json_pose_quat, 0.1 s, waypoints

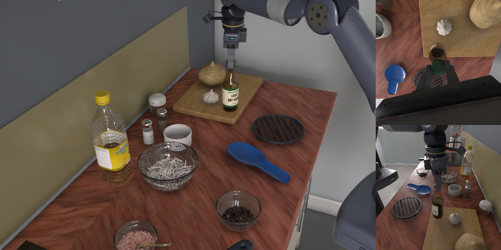R 690 -83 203, 4 -1 -100, 60 -80 3, 29. Camera -86 838 757, 61 -56 -55, -70 -71 -5
{"arm": {"position": [0.690, -0.083, 0.203], "rotation": [0.012, 0.949, 0.314, 0.019], "gripper": 0.029}}

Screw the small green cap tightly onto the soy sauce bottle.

{"arm": {"position": [0.691, -0.083, 0.194], "rotation": [0.009, 0.949, 0.313, 0.013], "gripper": 0.000}}
